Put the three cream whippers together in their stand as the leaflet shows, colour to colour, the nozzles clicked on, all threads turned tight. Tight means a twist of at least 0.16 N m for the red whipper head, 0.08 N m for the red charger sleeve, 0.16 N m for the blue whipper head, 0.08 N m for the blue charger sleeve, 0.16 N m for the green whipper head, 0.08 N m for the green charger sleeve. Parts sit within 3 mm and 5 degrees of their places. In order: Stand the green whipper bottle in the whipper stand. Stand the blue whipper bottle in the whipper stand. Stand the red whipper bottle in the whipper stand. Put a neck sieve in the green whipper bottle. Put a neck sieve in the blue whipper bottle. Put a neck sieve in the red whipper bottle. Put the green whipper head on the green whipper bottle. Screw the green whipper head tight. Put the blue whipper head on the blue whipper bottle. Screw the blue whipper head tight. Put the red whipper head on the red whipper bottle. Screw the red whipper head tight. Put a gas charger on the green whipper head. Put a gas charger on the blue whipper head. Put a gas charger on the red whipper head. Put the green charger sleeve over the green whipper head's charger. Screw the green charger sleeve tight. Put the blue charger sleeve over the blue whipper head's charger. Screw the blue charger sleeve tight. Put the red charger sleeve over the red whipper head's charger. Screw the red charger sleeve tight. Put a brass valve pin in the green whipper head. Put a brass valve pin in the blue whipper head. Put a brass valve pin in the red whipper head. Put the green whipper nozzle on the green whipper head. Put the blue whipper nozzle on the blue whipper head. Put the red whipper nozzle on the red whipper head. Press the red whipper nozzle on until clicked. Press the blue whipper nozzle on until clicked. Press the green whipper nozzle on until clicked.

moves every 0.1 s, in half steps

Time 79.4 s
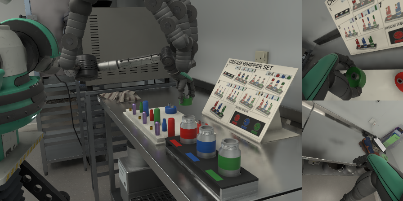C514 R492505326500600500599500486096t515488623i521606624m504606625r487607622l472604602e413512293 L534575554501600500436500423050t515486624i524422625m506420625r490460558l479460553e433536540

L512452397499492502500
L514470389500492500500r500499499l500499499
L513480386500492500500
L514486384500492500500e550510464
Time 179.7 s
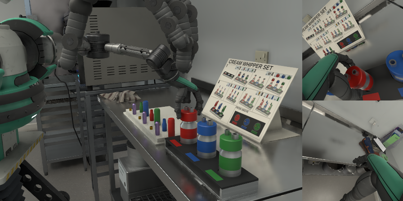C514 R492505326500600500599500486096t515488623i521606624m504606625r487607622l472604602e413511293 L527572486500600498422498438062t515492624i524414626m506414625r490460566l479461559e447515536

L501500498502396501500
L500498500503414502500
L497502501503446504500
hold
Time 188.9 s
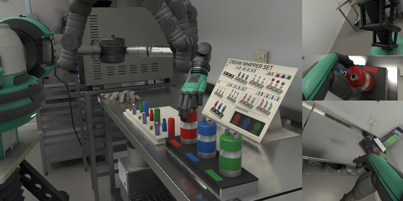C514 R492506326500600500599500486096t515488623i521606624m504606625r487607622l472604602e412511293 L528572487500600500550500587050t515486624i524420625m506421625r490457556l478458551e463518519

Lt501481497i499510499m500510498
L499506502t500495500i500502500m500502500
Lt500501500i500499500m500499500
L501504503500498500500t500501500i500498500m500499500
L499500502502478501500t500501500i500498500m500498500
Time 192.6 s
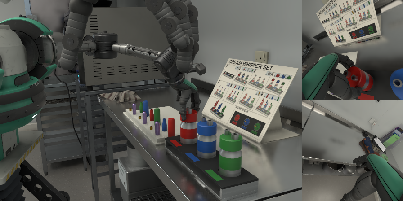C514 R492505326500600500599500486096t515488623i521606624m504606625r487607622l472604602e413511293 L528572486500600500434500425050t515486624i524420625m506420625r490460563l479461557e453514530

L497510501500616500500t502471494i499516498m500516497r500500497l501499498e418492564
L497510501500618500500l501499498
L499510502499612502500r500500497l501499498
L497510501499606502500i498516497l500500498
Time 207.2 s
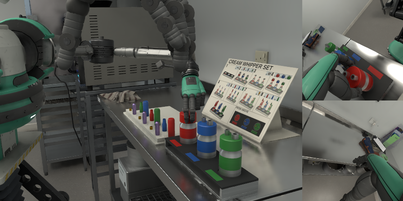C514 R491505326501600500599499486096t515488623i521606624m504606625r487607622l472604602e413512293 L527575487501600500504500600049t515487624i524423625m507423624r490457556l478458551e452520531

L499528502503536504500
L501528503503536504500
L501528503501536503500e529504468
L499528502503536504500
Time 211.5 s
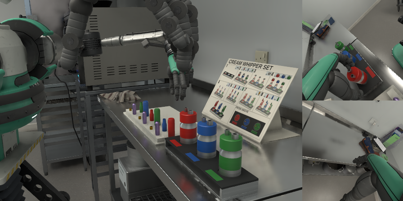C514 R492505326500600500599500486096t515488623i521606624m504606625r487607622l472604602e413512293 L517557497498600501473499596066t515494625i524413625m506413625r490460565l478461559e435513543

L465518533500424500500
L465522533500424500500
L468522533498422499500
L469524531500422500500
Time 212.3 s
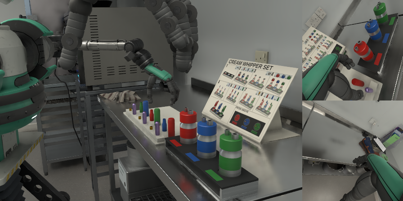C514 R492505326500600500599500486096t515488623i521606624m504606625r487607622l472604602e413512293 L505566509499600499403499524066t515494625i524413625m506413625r490460566l478461559e405514550

L473562528500470500500
L479566521
L490554510500496500500
L498532503
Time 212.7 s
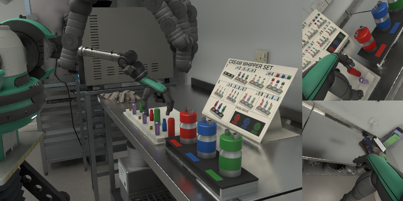C514 R492505326500600500599500486096t515488623i521606624m504606625r487607622l472604602e413512293 L501578513499600499401499511066t515494625i524413625m506413625r490460566l478461559e401515550

hold
hold
hold
hold
Lt500496500i500506500m500506500
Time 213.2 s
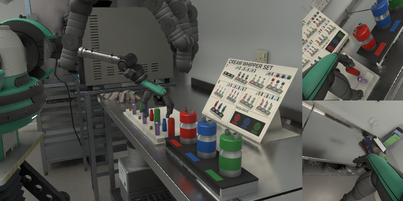C514 R492505326500600500599500486096t515488623i521606624m504606625r487607622l472604602e413512293 L501580513499600499401499510066t515494625i524413625m506413625r490460566l478461559e401515550

L500500500500502500500t500490500i500512500m500511500
Lt500490500i500513500m500512500
L500500500500500500500t500490500i500512500m500512500
Lt500490500i500505500m500507500
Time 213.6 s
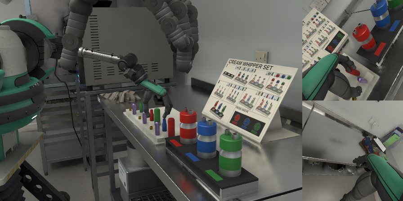C514 R492505326500600500599500486096t515488623i521606624m504606625r487607622l472604602e413512293 L501580513499600499401499511043t515484625i524426625m506425625r490460566l478461559e401515550

Lt500490500i500505500m500505500
Lt500498499i500502500
Lt501486496i499510498m500509497r500500498l501500499
Lt500497500i500501500m500501500r500499500l501500500
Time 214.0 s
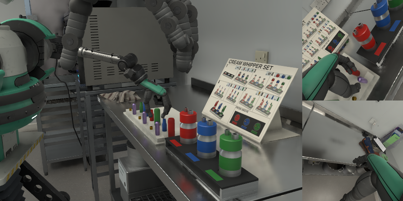C514 R492505326500600500599500486096t515488623i521606624m504606625r487607622l472604602e413512293 L501580513499600499401499511028t516475624i524432625m506432625r490460566l478461559e401515550

Lt501484497i499506499m500506498r500500498l501500499
Lt499505501i500497501m500497501r500500501l500500501
L500502500t499505501
L500512500
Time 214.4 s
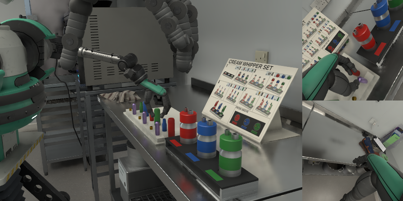C514 R492505326500600500599500486096t515488623i521606624m504606625r487607622l472604602e413512293 L501580513499600499401499511022t515471623i523433625m506433624r490460566l479461559e401515550

L498526499503500499500
L498534499
L498536499
L500532500
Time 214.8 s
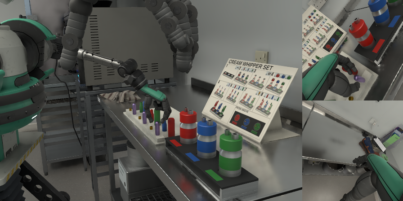C514 R492505326500600500599500486096t515488623i521606624m504606625r487607622l472604602e413512293 L501586513499600500401499511027t515474624i523432625m506432625r490460566l479461559e402515550

L500526500
L500516500
hold
hold
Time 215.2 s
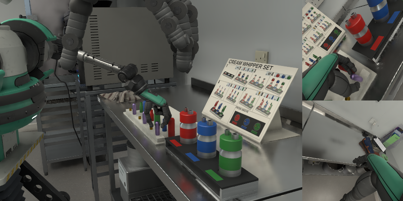C514 R492505326500600500599500486096t515488623i521606624m504606625r487607622l472604602e413512293 L501590513499600500401499511027t515474624i523432625m506432625r490460566l479461559e403516550

hold
Lt500495500i500504500m500504500
hold
Lt500495500i500505500
Lt500496500i500505500m500504500
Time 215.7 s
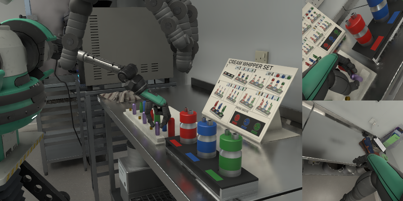C514 R492505326500600500599500486096t515488623i521606624m504606625r487607622l472604602e413512293 L501589513499600500401499511018t515469624i523437625m506436625r490460566l479461559e403516550

Lt500496500i500505500
Lt500496500i500505500m500504501
Lt500501500i500503500m500504500
L500494500t500501500i500500499m500504500
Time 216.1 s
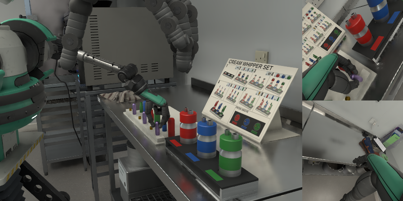C514 R492505326500600500599500486096t515488623i521606624m504606625r487607622l472604602e413512293 L501589513499600500401499511013t515468625i524441626m506440625r490460566l479461559e403516550

L500474500t500498499i500502499m500501499
L500446500t501489497i500504499m500501499r500500499l500500499
L501416498t501484495i499507498m500504498r500500497l500500497
L503396495t501486496l501500497
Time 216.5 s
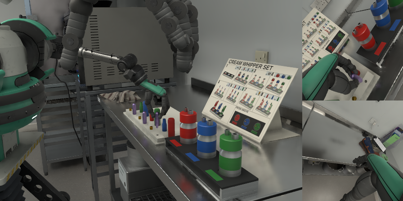C514 R492505326500600500599500486096t515488623i521606624m504606625r487607622l472604602e413512293 L501577513500600500401500511010t515465624i524441625m506440625r490460564l479461558e401515550

L510390483i498508498m500506498r500500497
L518394469t502486496i498508497m500507497r500500497l501499498
L529408448499498502500t502484495i498509497m500508497l500500498
L538424432499496502500i498510497r500500497l500500498
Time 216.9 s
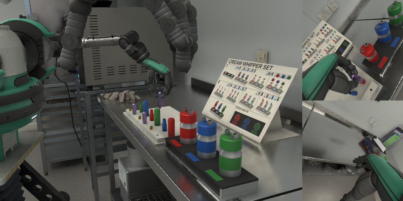C514 R492505326500600500599500486096t515488623i521606624m504606625r487607622l472604602e413512293 L505557505499600500400499510009t514465624i524441625m506440625r490460561l479460555e405513550

L548444417498494499500r500500497l500500498e594486491
L553460408l500499498e604480482
L555474402500496500500t503483494r500499497l500499498
L555486402500494500500
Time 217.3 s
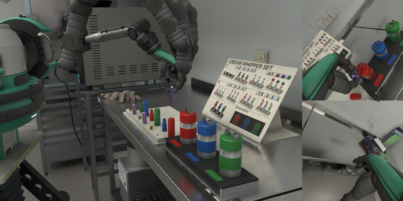C514 R492506326500600500599500486096t515488623i521606624m504606625r487607622l472604602e412511293 L516550487499600500400499506009t515465624i524442626m506441625r490460558l479459553e425510547

L557484401
L555486400501496498500i498510496r499499499l500499499
L555486402500494500500e597480437
L555486402
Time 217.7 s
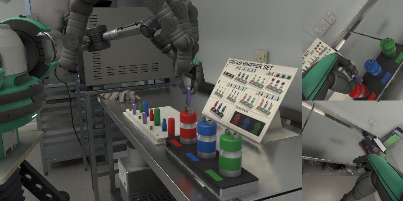C514 R492505326500600500599500486096t515488623i521606624m504606625r487607622l472604602e412511293 L527547467499600500400499502009t515465624i524442626m506441625r490459557l478458551e446508536

L555486402498494499500r500498499
L553486401
L555486402499494497500
L556488403501494498500
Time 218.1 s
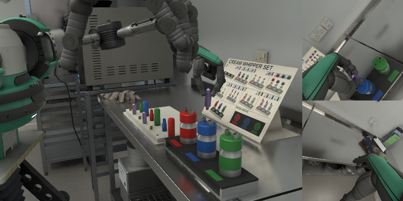C514 R492506326500600500599500486096t515488623i521606624m504606625r487607622l472604602e412511293 L538545447499600500400499499009t515465624i524442626m506441625r490457556l478458551e462505520

L554494404501494498500e554484404
Re500502500 L551500409499494497500
L543512423499496497500
L533530441
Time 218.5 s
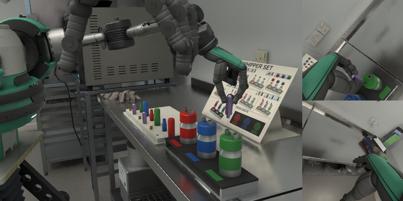C514 R492506326500600500599500486096t515488623i521606624m504606625r487607622l472604602e412512293 L548546430499600500400499496009t515465624i524442626m506441625r490457556l478458551e472505500

L521534466
L510540487e505512487
L503528499
L499510502
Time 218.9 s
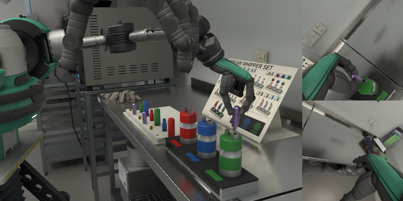C514 R492505326500600500599500486096t515488623i521606624m504606625r487607622l472604602e413511293 L550552427500600500400500496009t515465624i524442626m506441625r490457556l478458551e474507495

hold
hold
hold
L500502500
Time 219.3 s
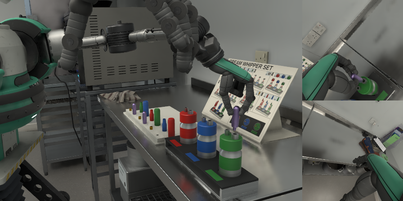C514 R492506326500600500599500486096t515488623i521606624m504606625r487607622l472604602e413511293 L550552427500600500400500496009t515465624i524442626m506441625r490457556l478458551e474507496

L500506500
L501510498
L501512498t503484495
L501512498
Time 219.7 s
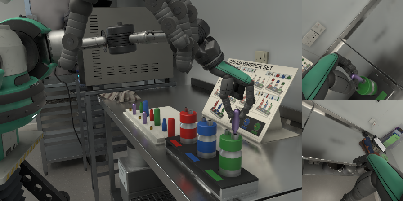C514 R492506326500600500599500486096t515488623i521606624m504606625r487607622l472604602e413511293 L550555427500600500400500496009t515466624i524442626m506441625r490457556l478458551e474508495

L500510500
L500510500
L500512500
L498512499
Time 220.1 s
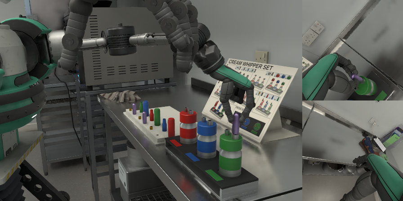C514 R492505326500600500599500486096t515488623i521606624m504606625r487607622l472604602e413511293 L550557427500600500400500496009t515466624i524442626m506441625r490457556l478458551e474509495

L498512499
L500508500
L500498500
L500498500
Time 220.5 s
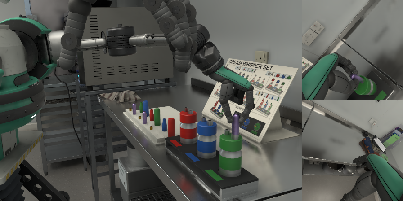C514 R492505326500600500599500486096t515488623i521606624m504606625r487607622l472604602e413511293 L550557426500600500400500496009t515466624i524442625m506441625r490457556l478458551e474510495

hold
hold
hold
hold
Lt502487496i499508497m500505498
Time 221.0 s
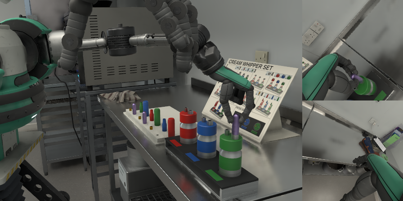C514 R492505326500600500599500486096t515488623i521606624m504606625r487607622l472604602e413511293 L550557426500600500400500496009t515466624i524442625m506441625r490457556l478458551e474509495

Lt501495499i499503499m500502499
Lt500501500i500499500m500499500
Lt500501500m500499500
Lt500502500i500498500m500498500
L500496500t500502500i500498500m500498500
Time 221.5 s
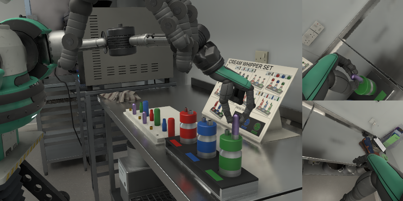C514 R492505326500600500599500486096t515488623i521606624m504606625r487607622l472604602e413511293 L550557426500600500400500496013t515468625i524440626m506439625r490457556l478458551e474509495

L500472500t500505500i500494500m500495500r500501501l500500501
L497444505t500506500i500493500m500493500r500502504l501502503
L487428527r500501503l500501503
L473432553t500502500m500497500r500501506l501502505
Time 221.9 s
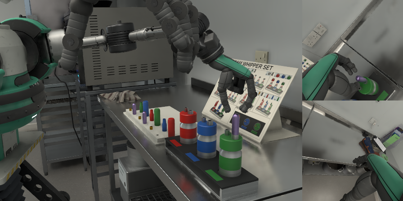C514 R492506326500600500599500486096t515488623i521606624m504606625r487607622l472604602e413511293 L549548428500600500400500496026t515474625i524433626m506433625r490459559l478460554e474506497

L459466582500502500500r500501505e467482584
L450500598500504500500r500500504l500500503
L447524608501504503500r500500502l500500502
L447526608501504503500r500500502l500500502
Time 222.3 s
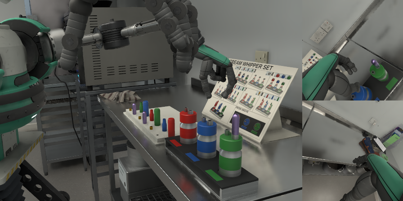C514 R492505326500600500599500486096t515488623i521606624m504606625r487607622l472604602e413511293 L540546446501600500400501498027t515474625i524433626m506432625r490459564l478460558e465505515

L446528605501504503500
L446526605
L446528605499504502500r500500501e413514582
L446526605500504500500e405510575
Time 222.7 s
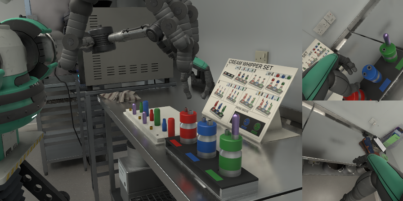C514 R492506326500600500599500486096t515488623i521606624m504606625r487607622l472604602e413511293 L529551467500600500400500500027t515474625i524433626m506432625r490459565l478461559e450509533

L446526605502504501500
L446526605502504501500
L446526605499504502500
L447526603499504502500
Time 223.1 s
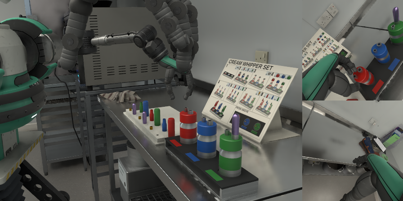C514 R492506326500600500599500486096t515488623i521606624m504606625r487607622l472604602e412511293 L518556488500600500400500503027t515474625i524433626m506432625r490459566l478461559e429512545

L449526604
L449526604502504501500
L448526606
L446526605500504500500
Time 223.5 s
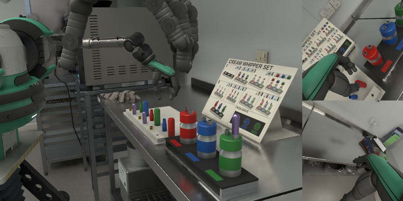C514 R492505326500600500599500486096t515488623i521606624m504606625r487607622l472604602e412511293 L508562509500600500400500505027t515474625i524433626m506432625r490459566l478461559e408513550

L446526605499504502500
L446526605e418504495
L449526604500504500500
L450526603500504500500
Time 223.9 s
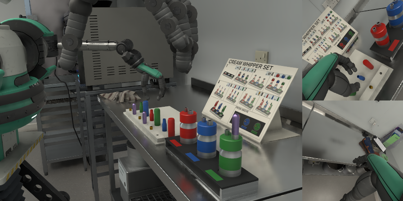C514 R492506326500600500599500486096t515488623i521606624m504606625r487607622l472604602e413512293 L497567530500600499400500508027t515474625i524433626m506432625r490459566l478461559e390514549

L450536598502504501500
L457548586
L471554557
L487550527
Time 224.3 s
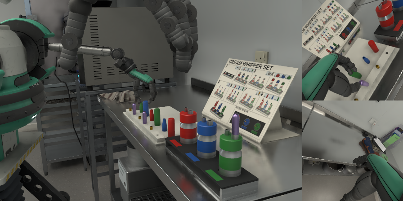C514 R492505326500600500599500486096t515488623i521606624m504606625r487607622l472604602e413512293 L489576547500600500400500509027t515474625i524433626m506432625r490459566l478461559e382513547

L496532507
hold
hold
hold
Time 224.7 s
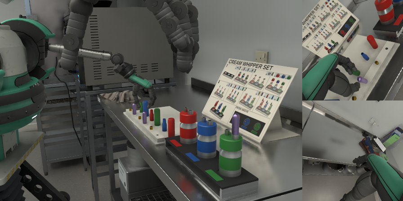C514 R492506326500600500599500486096t515488623i521606624m504606625r487607622l472604602e413512293 L488580548499600500400499509027t515474625i524433626m506432625r490459566l478461559e383513547

hold
L500520500498502499500
L501540498e505508503
L501550498
